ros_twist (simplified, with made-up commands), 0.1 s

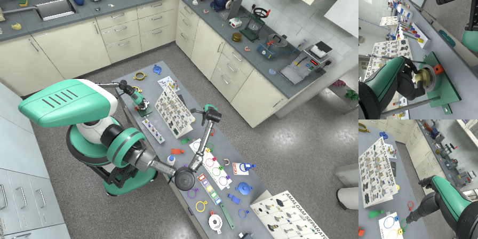R 466 -401 332, 0 0 -100, 92 39 0, 96, tips 15 -12 123, 21 106 124, 4 106 125, -13 107 122, -28 104 102. L 406 87 61, 42 -12 -90, 26 96 0, 13, tips 18 -27 107, 17 -65 108, 6 -45 63, -11 -43 56, -22 -42 51. Base. Camera -76 -483 1214, 42 19 -88, 58 -81 10

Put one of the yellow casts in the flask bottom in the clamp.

right_twist: {linear: {x: 0.000, y: 0.000, z: 0.000}, angular: {x: 0.00, y: 0.00, z: 0.00}}
right_gripper: {position: 0.096}
right_thumb: {thumb_x: 0.000, thumb_y: 0.000, thumb_z: 0.000}
right_index: {index_x: 0.000, index_y: 0.000, index_z: 0.000}
right_middle: {middle_x: 0.000, middle_y: 0.000, middle_z: 0.000}
right_ring: {ring_x: 0.000, ring_y: 0.000, ring_z: 0.000}
right_little: {little_x: 0.000, little_y: 0.000, little_z: 0.000}
left_twist: {linear: {x: -0.002, y: 0.003, z: -0.032}, angular: {x: 0.00, y: 0.00, z: 0.00}}
left_gripper: {position: 0.000}
left_thumb: {thumb_x: -0.013, thumb_y: 0.000, thumb_z: -0.004}
left_index: {index_x: 0.005, index_y: 0.012, index_z: -0.007}
left_middle: {middle_x: 0.000, middle_y: 0.000, middle_z: 0.000}
left_ring: {ring_x: 0.000, ring_y: 0.000, ring_z: 0.000}
left_little: {little_x: 0.000, little_y: 0.000, little_z: 0.000}
cmd_vel: {linear: {x: 0.000, y: 0.000}, angular: {z: 0.00}}
